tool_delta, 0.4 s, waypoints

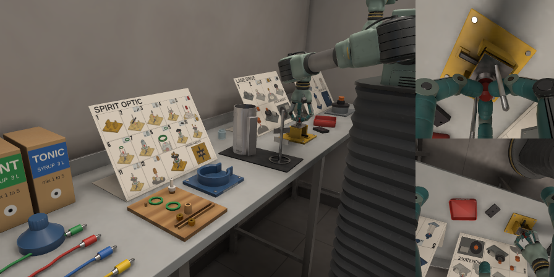R 739 87 1452, 0 100 0, -79 0 -61, 142, tips 0 -82 147, 71 41 147, -71 41 147. L 421 375 1370, 0 100 0, -94 0 -34, 10, tips 0 14 132, 11 -5 132, -12 -6 132. Base. Camera 458, 0 32 95, 100 1 0

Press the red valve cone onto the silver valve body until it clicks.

R500500500 L500500496500500500490t500489493i485508488m516510487 B500500500
